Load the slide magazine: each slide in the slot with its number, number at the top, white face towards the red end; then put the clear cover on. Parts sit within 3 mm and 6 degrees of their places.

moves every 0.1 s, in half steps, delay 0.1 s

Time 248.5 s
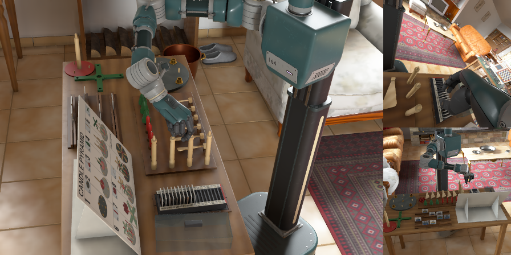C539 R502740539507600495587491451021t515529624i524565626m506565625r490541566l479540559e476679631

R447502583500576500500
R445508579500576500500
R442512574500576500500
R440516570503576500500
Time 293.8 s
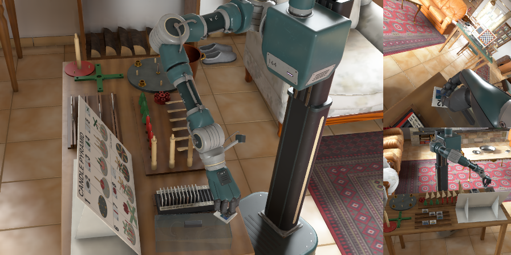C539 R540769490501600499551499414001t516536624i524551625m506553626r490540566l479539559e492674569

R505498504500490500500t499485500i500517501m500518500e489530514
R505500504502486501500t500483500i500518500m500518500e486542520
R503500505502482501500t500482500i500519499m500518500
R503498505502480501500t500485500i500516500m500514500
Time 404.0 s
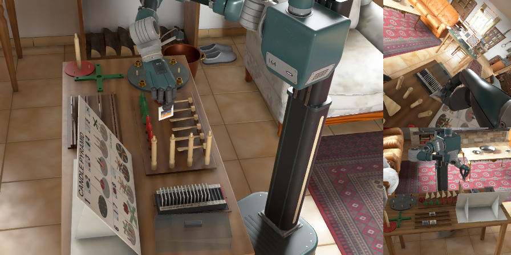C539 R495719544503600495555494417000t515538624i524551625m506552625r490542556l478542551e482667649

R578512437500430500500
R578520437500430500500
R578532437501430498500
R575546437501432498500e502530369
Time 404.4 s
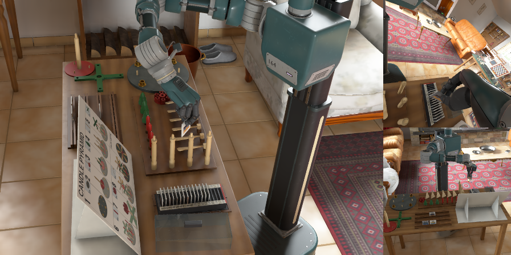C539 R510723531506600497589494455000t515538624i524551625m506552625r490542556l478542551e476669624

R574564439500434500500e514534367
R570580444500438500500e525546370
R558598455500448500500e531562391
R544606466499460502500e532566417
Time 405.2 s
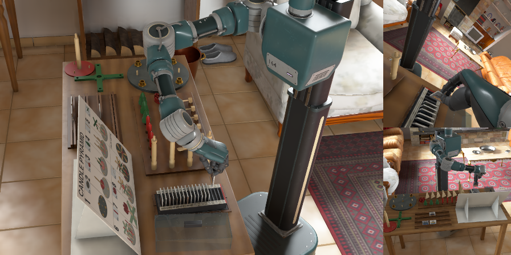C539 R530756515507600502599493515000t515538624i524551625m506552625r490542556l478542551e484688584

R503516500
R503504500t502509497r500501500
R503500500499500502500
hold
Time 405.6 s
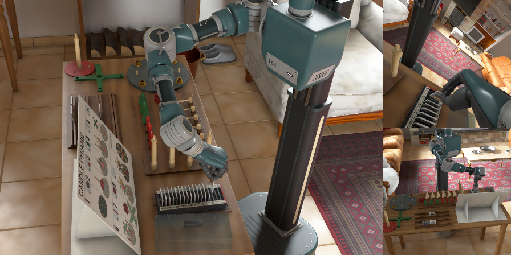C539 R530759515507600502598493516000t516538624i524551625m506552625r490543556l478542551e485691583

hold
R504514501497500500500
R504530501496500499500
R504536501
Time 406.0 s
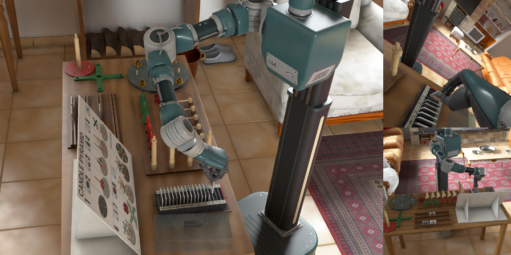C539 R530762515507600500598493516000t516538624i525551625m506552625r490543556l478542551e485692583

R503532500e505514497
R504530501499500502500
R503526500
R503522500
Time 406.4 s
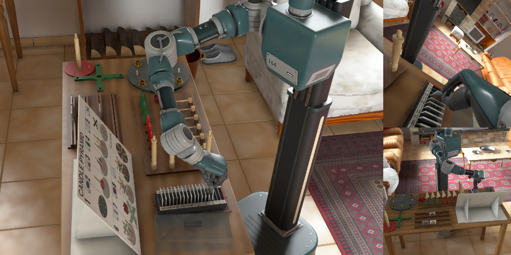C539 R530768515507600499598493516000t516538624i525551625m506552625r490543556l478542551e486695583

R503516500
hold
hold
hold
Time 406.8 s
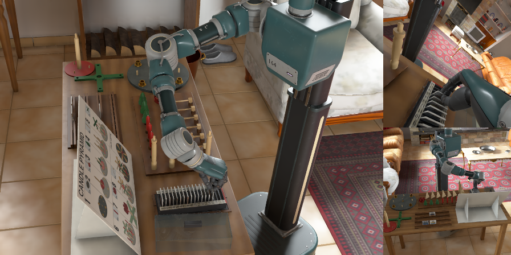C539 R530771515507600499598493516000t516538624i525551625m506552625r490543556l478542551e486698583

R500500500t501505499i499497500m500497499
R500502500t499500500i500499500m500499500
Rt500499500i500501500m500501500
Rt500498500i500502500m500502500
R503498500t500497500i500503500m500502500
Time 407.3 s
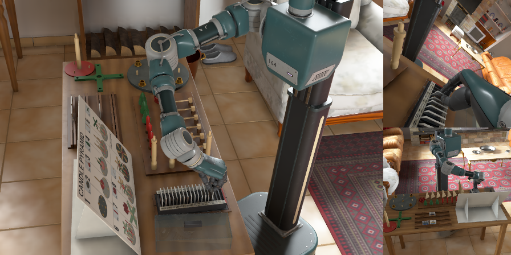C539 R530771515507600499598493516000t516537624i525552626m507553626r490543556l478542551e486698583

R503494500t500496500i500503500m500503500
R503482500t500490500i500513500m500510499r500498503l500499503
R502466501t500488500i500511500r500497504
R499442504500504500500t500495500i499507499r500498507l501498506e487468513
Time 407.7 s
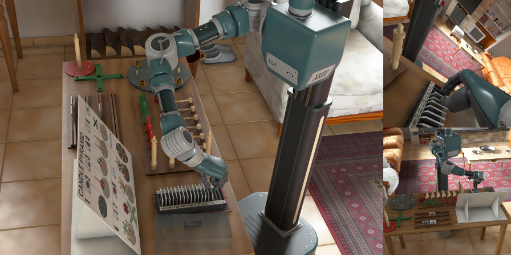C539 R530770515507600499598493516010t516532624i525557626m507558626r490543557l478541551e486697583

R497422510500508500500t500501500e481456523
R487404523500516500500r500500504l500500503e473444542
R477396538501524498500r500500502l500500502e468442567
R464398553500536500500r500500502e465442598
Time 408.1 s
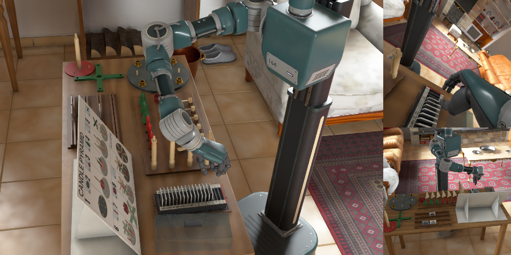C539 R528755518507600498599493510021t516528624i524564625m507564625r490540564l478539557e482688589

R454410565500546500500e470448618
R440426575501556498500r500500501l501500501
R431440578501562498500e493464647
R424456580501566498500e506472653
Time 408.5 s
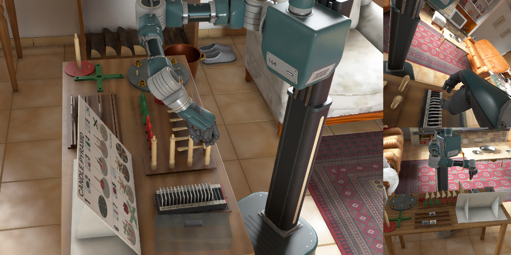C539 R518736531506600496597494479020t516529624i524564625m507564625r490540566l479539559e476677613

R418468580501568498500e520480652
R411478580500570500500e532490640
R408490577500572500500e542500631
R403496573500572500500e546502611
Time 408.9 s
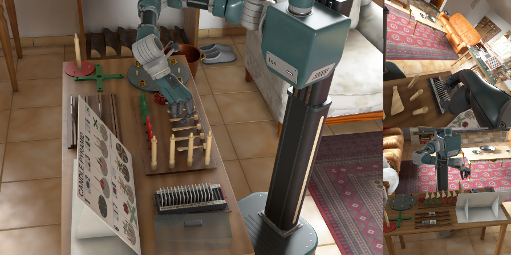C539 R500729547504600494576493435020t516529624i524564625m507564625r490540566l479539559e479672644

R401504569503572500500
R401508566502572501500
R400516565502572501500
R398520564500572500500
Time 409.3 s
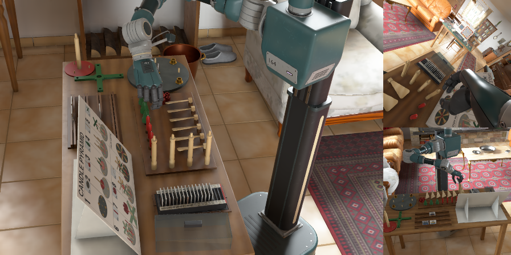C539 R479729562501600493532493406020t516529624i524564625m507564625r490540566l479539559e489673665

R398524561500570500500
R399528559502570501500
R399530557502570501500
R400534555502568501500
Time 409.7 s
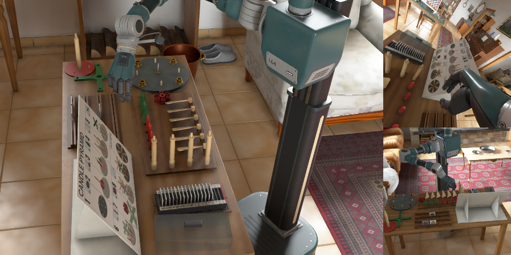C539 R457734575499600494482494402020t516529624i524564625m507564625r490540566l479539559e496676674

R400538555502568501500
R403542555500568503500
R406546554500568503500
R407550553500566503500
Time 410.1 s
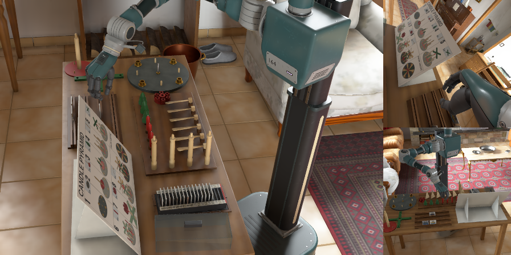C539 R436742586497600495437494423020t516529624i524564625m507564625r490540566l479539559e497677675

R409556554502564501500
R413562555502562501500
R421566552502558501500
R438564540500546503500e465506451
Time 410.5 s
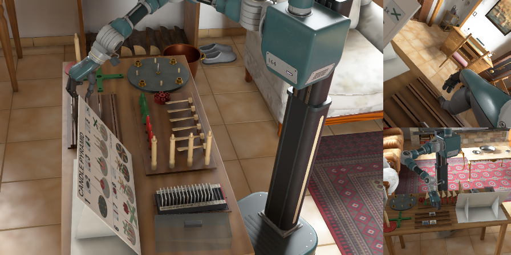C539 R416754598495600497409494459020t516529624i524564625m507564625r490540566l479539559e492680670

R457558527500532503500e468502450
R476540514503518503500e480508465
R492532506502508501500
R499516502
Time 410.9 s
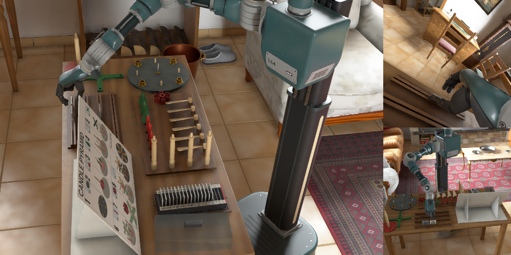C539 R406766604494600499402494483020t516529624i524564625m507564625r490540566l479539559e487681661

R502504501502502501500
hold
hold
hold
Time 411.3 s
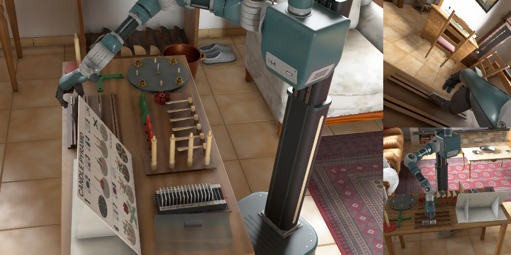C539 R405768605494600499401494485020t516529624i524564625m507564625r490540566l479539559e487682660

hold
R504510498t499502500i500499500m500498500
R504520495t499504500i500496500m500495500
R503524497500498500500
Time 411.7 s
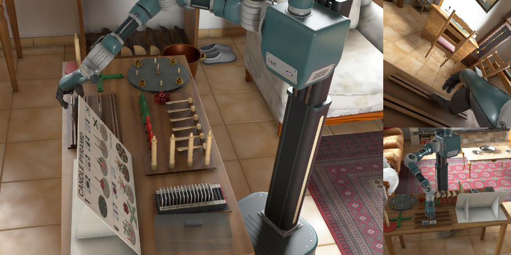C539 R405770605494600499401494485019t515530624i524564625m507563625r490540566l479539559e486683660

R504520498t500504500i500496500m500495500
R504514501t500504500i500496500m500495500
R503506500i500496500m500495500
Rt500504500i500496500m500495500
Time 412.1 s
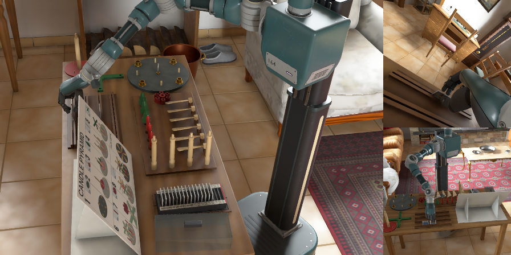C539 R405774605494600499401494484008t515535624i524558625m507557625r490540566l479539559e486685659

Rt500504500i500496500m500495500
R504492498t500504500i500496500
R504484498t500499500i500495500m499500500
R503466500t500502499i499500500m499497499
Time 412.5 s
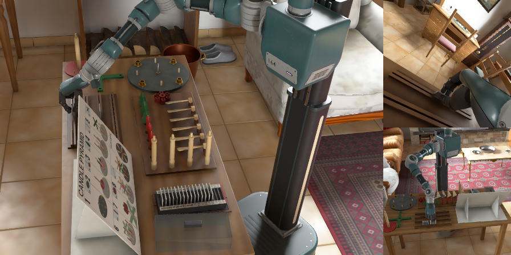C539 R405773604494600499401494484001t515537625i524554625m507553626r490540566l479539559e486685658

R504444501t501507498i499499499m499495498r500500499l500500499
R508418499500498500500t501511497i499499499m500495498r500500497l500500497
R516402490500492500500t501509497i499497498
R535398477500478500500i499496498r500500497l501500497
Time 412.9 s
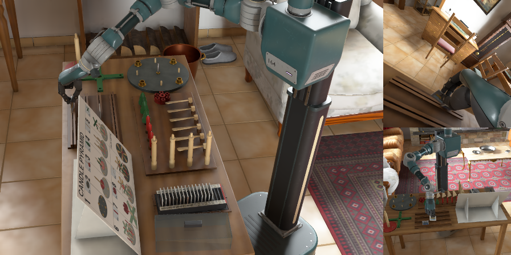C539 R406760604494600499402494483000t515539624i523554625m506552626r490540564l479539557e488681663

R557404462498462499500r500500497l501501498
R572414451500450497500t500508498l501501498
R581426443501444498500r500500497l500500498
R588438438500440500500
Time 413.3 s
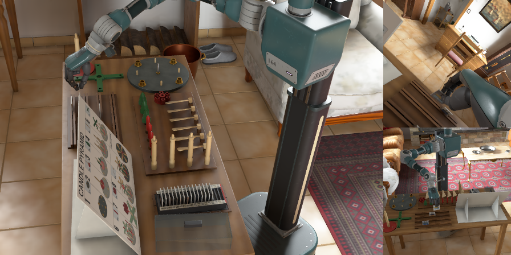C539 R417741596494600497410494456000t515539624i523554625m506552626r490540561l479540554e493677671

R590444435498436499500r500501497l500500498
R594448433500434497500
R596454431501432498500e501486498
R596460431500432500500r500501498l500501499e493484489
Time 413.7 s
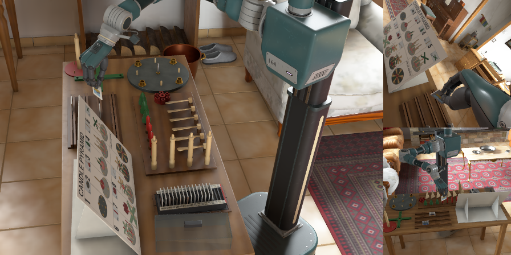C539 R436730583496600496439494421000t515539624i523554625m506552626r490541558l479540552e496676675

R596464431498432499500e487488484
R597470430500432497500e479490472
R598474428500430497500t499508497i500497499m499495497r499502499l500501499e474488466
R597476430498430499500e470488457
